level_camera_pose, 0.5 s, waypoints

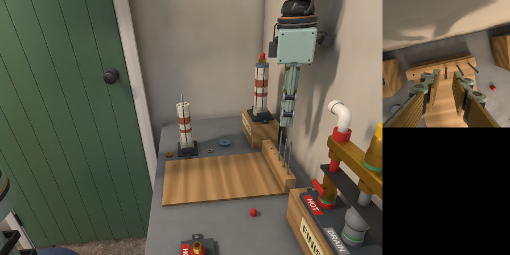R 248 319 638, 0 100 0, -30 0 -95, 26. Base. Camera 534, -4 46 89, 100 9 0
R562580409500600500470500405026 B500500500

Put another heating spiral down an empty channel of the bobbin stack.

R562589410500600500470500405016
